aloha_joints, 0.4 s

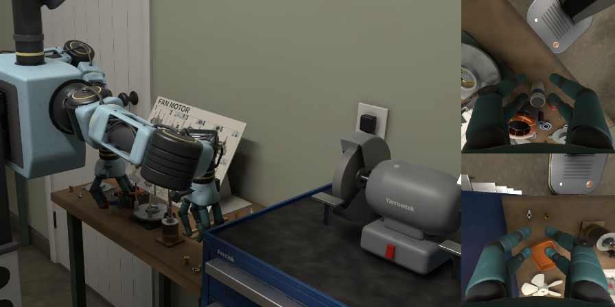R joints 106 98 -125 140 74 -79 -46, 295 -323 90, 0 1 -100, -1 100 1, 19, tips 19 -18 131, 19 18 131, -19 18 131, -19 -18 131. L joints 95 22 -121 127 76 -64 63, 280 47 46, 0 0 -100, -71 70 0, 34, tips 19 25 131, 19 -25 131, -19 -25 131, -19 25 131. Torso joints 727. Base. Camera -509 -1252 705, 66 68 -32, 73 -68 3
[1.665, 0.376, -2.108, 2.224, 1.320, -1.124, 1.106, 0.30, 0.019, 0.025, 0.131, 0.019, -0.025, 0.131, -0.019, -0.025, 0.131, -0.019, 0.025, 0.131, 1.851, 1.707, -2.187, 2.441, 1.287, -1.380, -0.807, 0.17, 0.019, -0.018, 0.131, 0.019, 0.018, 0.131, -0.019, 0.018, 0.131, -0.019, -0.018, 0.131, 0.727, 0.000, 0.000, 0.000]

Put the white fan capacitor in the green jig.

[1.665, 0.376, -2.108, 2.224, 1.320, -1.124, 1.106, 0.17, 0.019, 0.017, 0.132, 0.019, -0.016, 0.131, -0.019, -0.016, 0.131, -0.019, 0.017, 0.131, 1.851, 1.707, -2.187, 2.442, 1.287, -1.380, -0.807, 0.17, 0.019, -0.018, 0.131, 0.019, 0.017, 0.131, -0.019, 0.018, 0.131, -0.019, -0.018, 0.131, 0.727, 0.000, 0.000, 0.000]
